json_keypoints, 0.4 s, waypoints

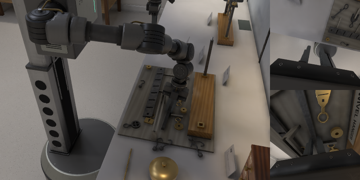R 532 -95 768, -17 -22 -96, 98 -10 -15, 14. L 373 331 981, 0 0 -100, -1 -100 0, 31. Base. Camera 578 -1038 1647, -17 75 -64, 97 23 1
{"right": {"points": [552.9, -68.7, 882.8, 515.7, -93.7, 770.3, 548.8, -97.0, 765.1]}, "left": {"points": [373.5, 330.9, 1101.2, 373.3, 305.5, 981.2, 373.6, 356.2, 981.2]}, "base": [0.0, 0.0, 0.000]}

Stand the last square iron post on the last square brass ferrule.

{"right": {"points": [551.0, -98.6, 995.8, 541.3, -108.2, 876.2, 560.5, -113.7, 876.7]}, "left": {"points": [373.8, 331.2, 1101.0, 373.5, 305.8, 981.0, 373.9, 356.4, 981.0]}, "base": [0.1, 0.0, 0.000]}
